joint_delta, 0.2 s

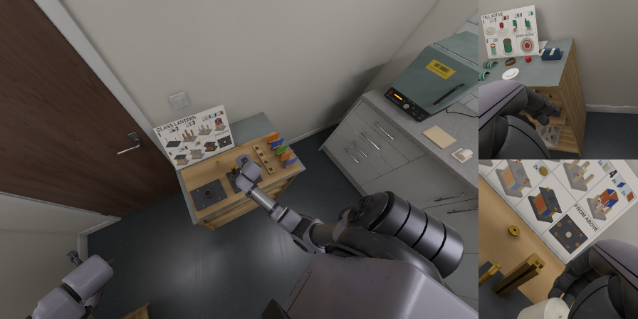R joints -4 2 91 -21 -56 21, 451 -339 992, -5 -16 -99, 95 -30 0, 33, tips 15 19 124, 22 67 125, 5 67 125, -12 41 58, -27 38 53. L joints 11 19 113 161 112 -82, 479 360 1159, 34 0 -94, 19 -98 7, 96, tips 15 12 123, 26 -105 124, 5 -106 125, -16 -106 122, -40 -102 103. Torso joints 728. Base. Camera 204 -47 1822, 32 -34 -88, -73 -69 0

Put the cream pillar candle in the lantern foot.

R486487493466511538485t501515497i499493498m500493497r500501499l500500500 L500499500499499500500 B500500500
